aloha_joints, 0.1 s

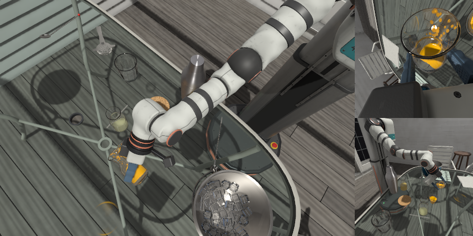R joints 45 9 49 23 -55 44, 665 -255 130, 65 17 -74, -58 -53 -63, 58. Torso joints 780. Camera 633 -145 691, -32 -22 -92, -67 74 6
[0.778, 0.150, 0.857, 0.398, -0.957, 0.760, 0.60, 0.780]

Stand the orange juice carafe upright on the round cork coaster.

[0.771, 0.221, 0.945, 0.557, -1.096, 0.489, 0.50, 0.780]
